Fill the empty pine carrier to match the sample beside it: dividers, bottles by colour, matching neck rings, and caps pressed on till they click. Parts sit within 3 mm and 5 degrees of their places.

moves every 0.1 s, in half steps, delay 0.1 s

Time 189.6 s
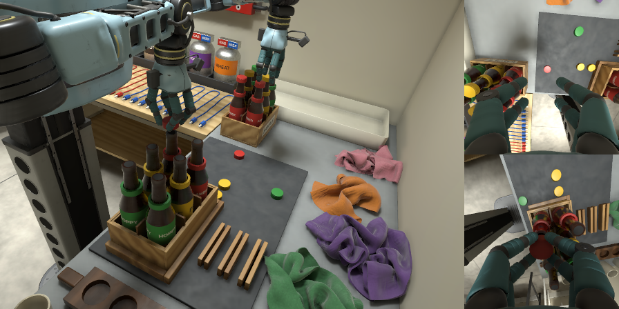C535 R476581393500600500578500437008t519488630i519512630m481515630r481484630e446530322 L537573458500600500463500407042t519529631i519471632m481471631r481529631e491532518

R498512502
R499522504
R498528502
R498530500
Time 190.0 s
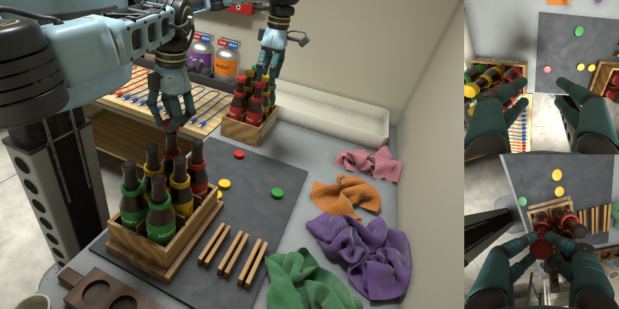C535 R476584393500600500578500437008t519488630i519512630m481515630r481484630e447531322 L537573458500600500463500407042t519529631i519471632m481471631r481529631e491532518

R496526499e500504498
R496522499e500500500
R496518499e503504504
R498512500
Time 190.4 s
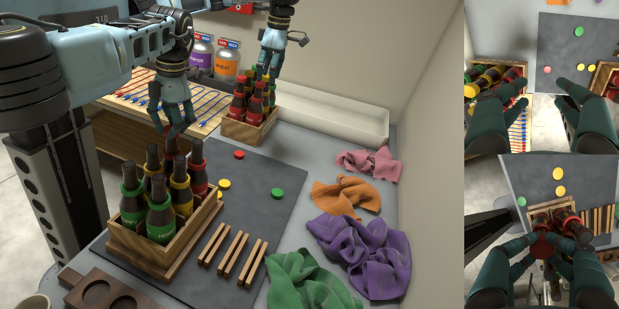C535 R476588393500600500578500437008t519488630i519512630m481515630r481484630e447532322 L537573458500600500463500407042t519529631i519471632m481471631r481529631e491532518

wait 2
Rt499508497i501486494m501482492r501519491
Rt499510496i501483492m501480490r501522489
Rt499511495i501480491m501477489r501524488
R498502498t499512495i501479490m501476488r501525488
